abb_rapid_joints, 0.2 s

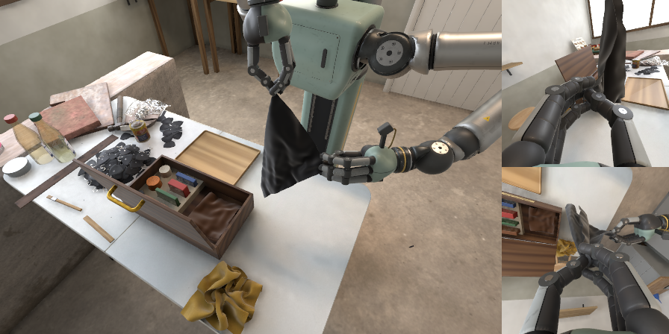R joints 151 2 -111 82 -55 55 66, 479 123 427, 15 27 -95, -54 83 15, 0, tips 0 -4 144, 23 0 145, 0 12 149, -23 0 145. L joints 31 111 -63 134 28 23 155, 466 269 267, 65 -76 -6, -75 -61 -27, 0, tips 0 6 145, 23 5 144, 0 -7 149, -23 5 144. Torso joints 585. Base. Camera 885 418 729, -49 -46 -74, -64 77 -4
T_ROB_R: MoveAbsJ [150.8,1.5,-110.8,81.5,-54.6,55.3,65.8], vmax, fine, tool0;
T_ROB_R: g_MoveTo 0.0;
T_ROB_R: Set_thumb [0.0,-4.0,143.8];
T_ROB_R: Set_index [23.0,-0.4,144.7];
T_ROB_R: Set_middle [0.0,11.6,148.8];
T_ROB_R: Set_ring [-23.0,-0.2,144.5];
T_ROB_L: MoveAbsJ [31.0,111.1,-63.4,134.4,27.7,23.0,155.3], vmax, fine, tool0;
T_ROB_L: g_MoveTo 0.0;
T_ROB_L: Set_thumb [0.0,6.5,144.9];
T_ROB_L: Set_index [23.0,5.0,144.0];
T_ROB_L: Set_middle [0.0,-7.3,148.7];
T_ROB_L: Set_ring [-23.0,5.0,144.1];
Set_torso [585.1];
Set_base [0.0,0.0,0.0];

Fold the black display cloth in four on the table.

T_ROB_R: MoveAbsJ [151.0,1.9,-110.9,83.4,-52.4,54.8,61.2], vmax, fine, tool0;
T_ROB_R: g_MoveTo 0.5;
T_ROB_R: Set_thumb [0.0,3.8,139.9];
T_ROB_R: Set_index [23.0,-0.5,144.7];
T_ROB_R: Set_middle [0.0,0.2,144.2];
T_ROB_R: Set_ring [-23.0,0.4,144.5];
T_ROB_L: MoveAbsJ [33.3,114.0,-63.6,133.2,25.1,26.9,155.7], vmax, fine, tool0;
T_ROB_L: Set_thumb [0.0,-4.6,139.4];
T_ROB_L: Set_index [23.0,5.4,143.8];
T_ROB_L: Set_middle [0.0,5.0,143.7];
T_ROB_L: Set_ring [-23.0,5.3,144.0];
Set_torso [586.2];
